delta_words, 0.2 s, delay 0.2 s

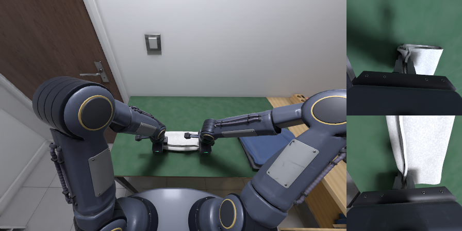R 151 642 324, 1 99 14, 2 -14 99, 9. L -72 642 330, 0 99 14, 2 -14 99, 9. Base. Head 0 49. Camera 1461, 0 75 66, 100 0 0

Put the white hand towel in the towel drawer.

R right 1 up 43 away 18 tipaway 1 close 5 L left 1 up 42 away 19 tipaway 1 close 5 B500500500
